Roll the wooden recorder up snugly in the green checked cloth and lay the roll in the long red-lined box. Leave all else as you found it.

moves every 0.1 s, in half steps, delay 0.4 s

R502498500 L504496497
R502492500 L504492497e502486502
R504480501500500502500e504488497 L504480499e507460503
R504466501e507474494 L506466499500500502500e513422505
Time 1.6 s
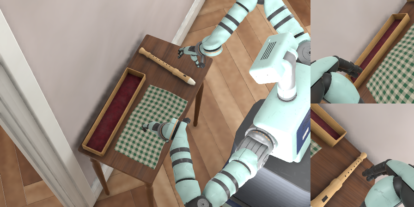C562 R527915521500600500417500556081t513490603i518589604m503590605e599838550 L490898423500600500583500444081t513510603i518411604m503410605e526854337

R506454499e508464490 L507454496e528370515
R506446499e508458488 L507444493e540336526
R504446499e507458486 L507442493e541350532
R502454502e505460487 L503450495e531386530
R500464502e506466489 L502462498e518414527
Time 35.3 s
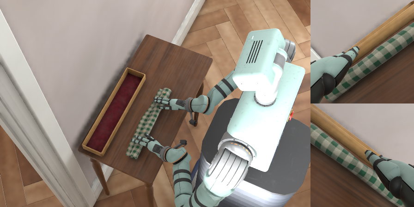C562 R503949475459591500419464546024t547587563i523620581m503626589e597890503 L482948430474591532587537467024t547413562i523379581m504373588e520890339

R504506499 L508506498
R508516498 L513516495
R505516497 L511516496
R502512500m500503497 L504512499
R495510503m500502497 L493510504
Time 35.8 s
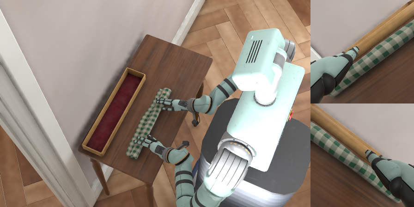C562 R506949473461592499418466546024t547587562i523620581m503626589e599890504 L485948429476592531587535466024t546413562i523379581m504373588e521890337

R485508507m499502497 L483508508m499500500
R474508513m499500499 L472508514502500500500e480498520
R465510517500502500500 L463510520502498500500m499501500e475498528
R459510519500502502500m498498501 L455510521500498502500m499502501
R455510521500502502500m498498502e459498498 L452508524500500502500
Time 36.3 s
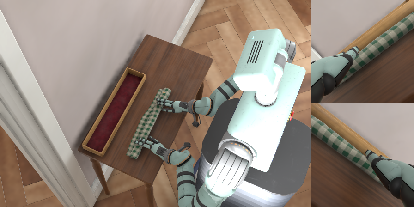C562 R506952473460591499419464546026t547587562i523620581m505631583e599890502 L486952428474591531587536466026t546413562i523379581m505369584e522891338

R455510521500500502500m498497502e457496499 L452508524502500502500m498503502
R455510521500500502500m498497502e458496496 L452508524m498503502
R461510518m499497502 L457506521500498500500m498503502
R470504512498502500500m499497502 L467502517500498502500m499504502
R485490507m500497501 L481490508t500500501m500502500
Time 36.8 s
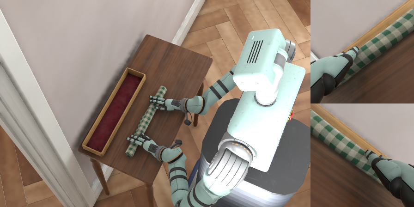C562 R496954478457590501420462546027t547587562i523621581m504632581e591890501 L476953434471590533586539467027t546413562i523379581m504368582e517891346

R496470503500500498500m500499499 L495472503m500500497
R499438506505500495500m500501497e505484534 L498444502494500499500m501499499e482488483
R499416516508500490500m501501500 L498422502485500499500m501499500e474482481
R498410531511498483500m501499503 L497412507479502498500e470480492
R498412541512498481500m501499502 L494412509477502499500m500500501e470480502
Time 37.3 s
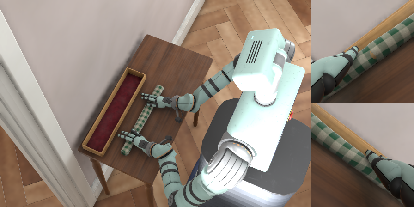C562 R488955482456590502421460547025t547587562i523621581m503629586e584889500 L466954438469589533585541468024t547413561i523379581m503372587e512890352

R499432537513498483500 L494432509479502498500e476486511
R499456527511498485500 L495454507483502497500e483492516
R499478515506500491500 L498476502489500498500e490496512
L500490500
hold
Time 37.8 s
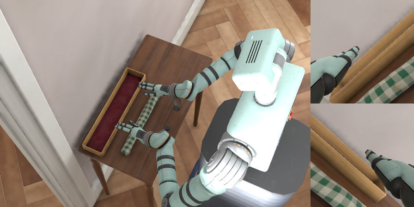C562 R487934488466594508417466543025t547587562i523620581m504628586e584882512 L465935439471593521586535462025t547413563i523379581m504371585e506886349

hold
Lt503502501i500501502
Lt516516510i498508509m500505506
Lt518540525i497519517m500516513
Lt500564537i496527519m500530517
Lt464577534i497519513m500532514
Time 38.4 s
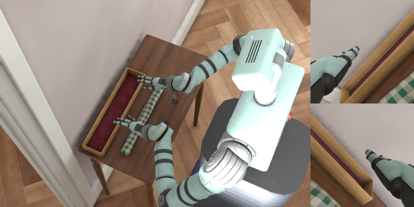C562 R487929492473595513414469541025t547587562i523620581m504628586e582879516 L464929440472595513586531459025t547413563i523379581m503371586e504884351

Lt454562519i498514507m500521507
Lt464538504i499507503m500511502
Lt483518497
Lt490507498
hold
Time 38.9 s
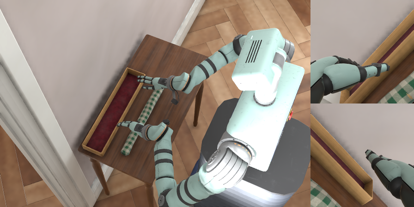C562 R487929492473595513414469541025t547587562i523620581m504628586e582879516 L464929440472595513586531459058t554472600i519404601m504399603e504884351

Rt509494504i499496505m500498502
Rt519473517i498488512m500490509
Rt511447532i496476519m500478515
Rt483428538i496475517m500469515
Rt451426525i497483510m500474510
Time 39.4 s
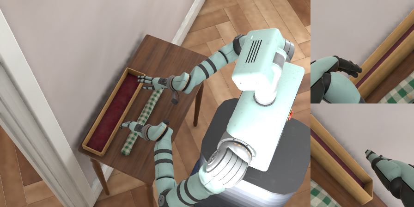C562 R487929492472595513414469541025t547587562i523620581m504628586e582879516 L464929440472595513586531459081t516510604i518411604m504410605e504884351

Rt457450511i499489505m500483504
Rt470473499
Ri500497501
Rt494495499
hold
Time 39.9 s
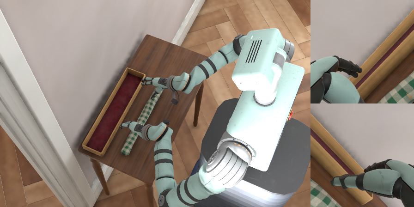C562 R487929492472595513414469541067t544517604i518594602m504598604e582879516 L464929440472595513586531459081t513510603i518411604m504410605e504884351

hold
R502500498500500498500t499503501i500493501m500496500 L500500500t500498501i500507501m500503500
R504506497497500496500t499509501i500487501m500490500 L498506500500500498500t499492501i500512501m500509500
R504512497497500496500t500514501i500485501m500487500 L498514498497500496500t499489501i500515501m500512500
R504520497497500496500t500512500i500487500m500487500 L498518498497500495500t500487500i500513500m500512500
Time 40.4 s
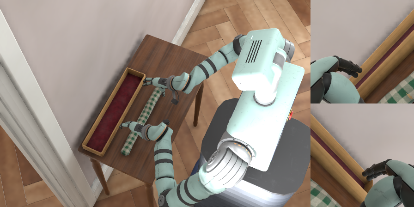C562 R487929492473595513414469541081t513489603i518589604m504590605e582879516 L464929440472595513586531459081t513510603i518411604m504410605e504884351

R504524499499500494500t500511500i500494500m499487501 L498524500497500495500t500489500i500505500m500512500
R502526498499500494500t500505500i500495500m499495500 L500526500497500495500t500490500i500505500m500507500
R502528498497500495500t500506500m500495500 L500528500499500494500t500494500m500505500
R502528500497500495500i500497500m501500500 L500528500499500494500t500498500i500502500m499500500
R502526500497500495500t500508500i500495500m500498500 L502524500497500495500t500494500i500504500m500502500
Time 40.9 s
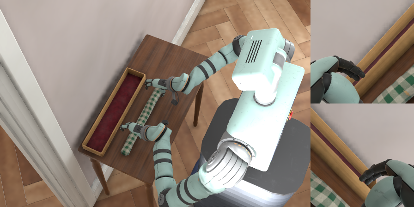C562 R487932492475596512413472541064t513500605i518575605m504579605e582880515 L463932440474596512587528459066t513501605i518425605m504420605e504884352

R502522500t500501500i500499500m500499500 L502520500t500499500i500501500m500501500e496498511
R502514498i500501500m500498500 L502516500500500498500t500496500i500503500m500502500e495498507
R500508498t500498500m500499500 L502510500t500502500i500499500m500502500e497500505
hold
R502498500i500501500
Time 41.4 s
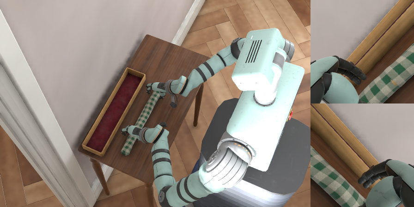C562 R488941492481598509412479542045t513511604i518567605m504570605e580881513 L463941440480598509588522458047t513490605i518432605m503429605e504885355

Rt500503500i500497500m500497500 Lt500497500i500503500m500503500
Rt500508500i500491500m500492500 Lt500491500i500509500m500508500
Rt500512500i500488500m500488500 Lt500494500i500506500m500507500
Rt500511500i500490500m500489500 Lt500495499m500502499
Rt500503500i500498500m500499500 Lt500499500i500502500m500502500
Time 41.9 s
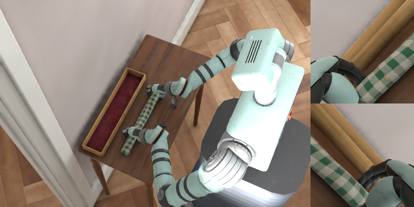C562 R488944492481598509412479542045t513511605i518568605m504569605e579882512 L463943441481598509588521458045t513489605i518432605m503432605e503885356

Rt500507498i500495499m500498499 Lt500496500i500505500m500505500
Rt501512497i500492498m500497499 Lm500504500
Lt500498500i500501500m500502500
Lt500494499i500504499
Rm500497499 Lt501490498i500507498m500503499
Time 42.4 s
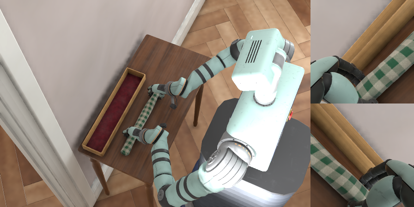C562 R488944492481598509412479542024t513521605i518557605m504558605e580882512 L463943441481598509588521458031t513482604i518440605m503438605e503885356

R500496500500498498500i499492498m500496499 Lt501487497i500509498m500504499
hold
R502498498500500500500
hold
hold
hold
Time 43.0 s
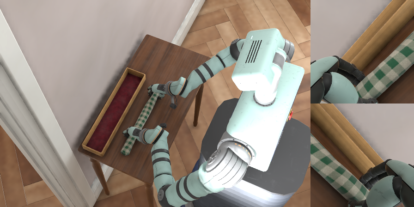C562 R488944492481598509411480542022t513522604i518557605m504556605e579882512 L463943441481598509588521458028t513481605i518442605m503441605e503885355

L500498498
hold
hold
Ri500492498
R500492500 L502492500
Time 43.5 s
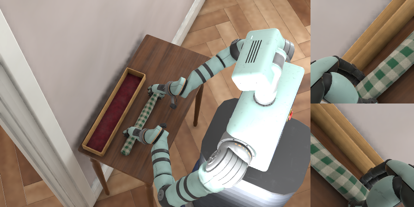C562 R488944492482598509411480542022t513522604i517556605m504556605e579882512 L463943441481598509588521458027t513481605i518442605m503441605e503885355

R502482500 L502482500
R502464500e499488515 L502466500500500498500
R502446500499500496500i500492498e496480521 L502448500497500496500
R496436501496500493500 L496436501497500495500
R488432502496500491500t501511497 L488430502496500493500
R473442508496500491500 L473440508496498491500
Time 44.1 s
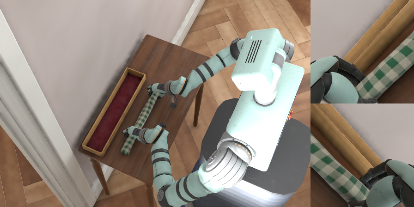C562 R488941492482598508411480542021t513522604i518556605m504556605e580881512 L463941440481598509588521458028t513481605i518442606m503440605e503885355

R454460514496500491500 L452458514496498491500e462472524
R439476519496500491500 L439476519496500491500e458466533
R433488520496500491500 L433488520496500491500e461466539
R431494520494500493500 L433494520496500491500
R433498520494500493500 L435496520496500493500
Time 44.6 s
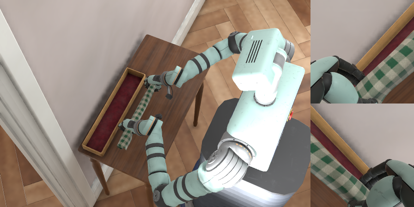C562 R485927493487599506410486542021t513522604i518556605m504556605e576876517 L460927441487599506590514458027t513481604i518442606m503441605e499881355

R437502521496498493500 L437500521496500493500
R441508520496498493500 L441508520496500493500
R453512518496500493500 L455512517496500493500
R470512512499500494500 L470510512497500495500
R485506507499500496500 L485504507497500496500
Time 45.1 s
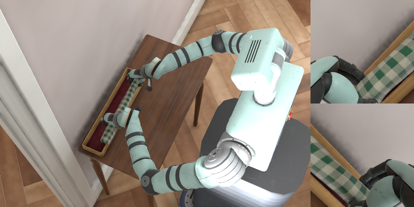C562 R466925498496600501410496543021t513522604i518556605m504556605e559869513 L442925447496600502591504458027t513481604i518442606m503441605e489873365

L496500503
hold
hold
hold
hold
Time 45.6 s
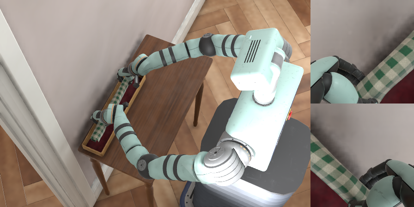C562 R455928503504600498409504542020t513523604i518556605m504555605e546864506 L431928451503600498591496458027t513481604i518442606m503441605e486866378

hold
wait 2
R500504500 L502502500
R498514500 L500512500
R496524501 L498524500
R496532501 L498532500
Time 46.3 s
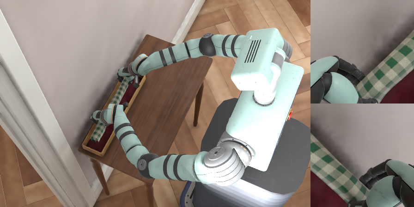C562 R455928503503600498409504542020t513523604i518556605m504555605e546864506 L431928451503600498591497458027t513481604i518442606m503441605e486866378

R502536500 L502536500
R507536496500498500500 L507534496500498502500
R511528496 L511528496
R513520495 L513522493
R511514494 L511514494
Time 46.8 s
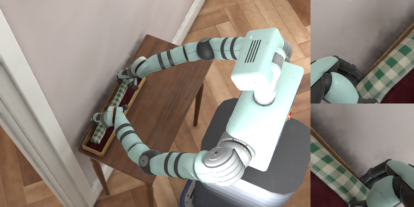C562 R454935503504600498409504542020t513523604i518556605m504555605e544864501 L430935451503600498591496458027t513481604i518442606m503441605e488867382

R507508496 L507506496
L505502497
hold
R504496499
hold
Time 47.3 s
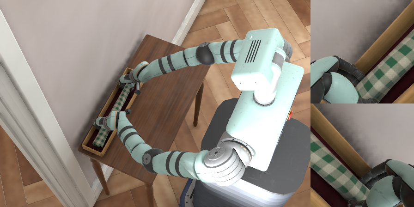C562 R456943502504600498409504541020t513523604i518556605m504555605e543867497 L432942450502600499591497458027t513481604i518442606m503440605e490869384

hold
hold
Rt501508498i499494498m500498499 Lt501490498i500506498m500503499
Rt500502500i500499500m500502500 Lt500497499i500501499m500499499
Rt500495500i500505500m500506500 Lt500503500i500495500m500496500
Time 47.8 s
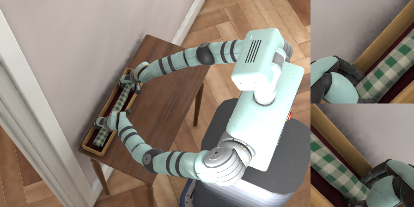C562 R456943502504600498409504541020t513523604i518556605m504555605e543867497 L432943450502600499591497458027t513481604i518442605m503440605e491869384

Rt500493500i500506500m500507500 Lt500505500i500494500m500495500
Rt500493500i500507500m500507500 Lt500506500i499494500m500496500
Rt500496500i500503500 L502496500
Rm500503500 Lt500502500i500499500
Rm500502501
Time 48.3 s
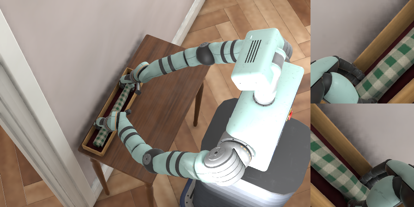C562 R456943502504600498409504541022t513522604i518557605m504557605e543867497 L432943450502600499591497458029t513481604i518440605m503439605e491869384

R502490498 L502490500
R502480498 L502480500
R504462499m500499500e508490527 L504462497
R504442499t500499500i500501500m500500499e512484540 L504442497i500499500m500499500e480488471
R512428498500500502500t500493500i500507500m500505499 L509428492t500506500i500494500m500494500
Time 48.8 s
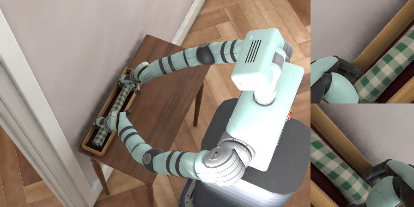C562 R456943502504600498409504541035t513516604i518563605m504563605e543867497 L432943450502600498591497459039t513486604i518435605m503435605e491869384

R522418498501500504500t500488500i500512500m500511500 L515418485502500502500t500512500i500488500m500488500
R542424495501500504500t500484500i500516500m500516500 L531424471503500504500t500516500i500484500m500484500
R566440495503500505500t500483500i500518500m500518500 L548442454503500505500t500518499i500485500m500482500
R582458493503502505500t500484499i500515499m500516500 L557458441503502505500t500514499i500490500m500486500
R589470494501502506500e572508544 L563470438503502505500i500493499m500492500
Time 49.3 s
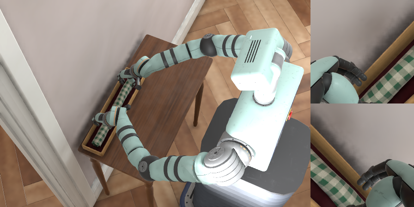C562 R457930502502600499409503541042t513512604i518566605m503567605e547865506 L433929450502600499591498459045t513489604i518432605m503432605e487868377

R586478493501500506500m500504500 L561478439501500506500
R580482494503500504500 L556480444501500506500e519508433
R562486495503502504500 L544486456503502504500
R542488497503502504500 L530492469503502504500
R524492499 L517494482
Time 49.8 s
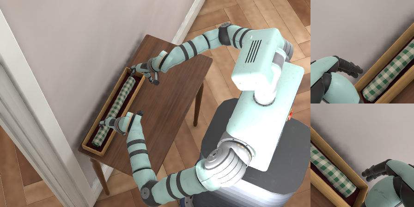C562 R476917501496600502409496542081t513490603i518588604m503589605e565866521 L447916436496600502591505458081t512510603i518412605m503411605e489872355

R510498500500500500500
hold
hold
hold
R502496498
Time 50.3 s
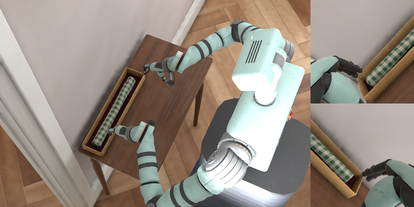C562 R489914500492600504410492543081t513489603i518589604m503589605e578868526 L455914427492600504590509457081t512511603i518411604m503410605e493873342

hold
hold
hold
hold
hold
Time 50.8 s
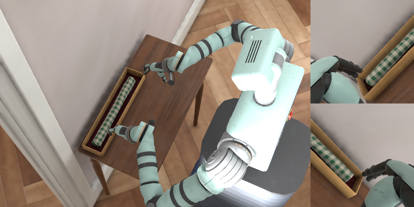C562 R489914500493600504410492543081t513489603i518589604m503589605e578868526 L455914427492600504590509457081t512511603i518411604m503410605e493873342

hold
hold
hold
hold
hold
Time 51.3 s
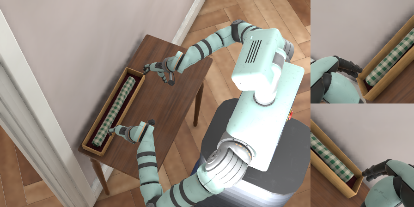C562 R488914500493600504410492543081t513489603i518589604m503589605e578868526 L455914427492600504590509457081t512511603i518411604m503410605e493873342

done
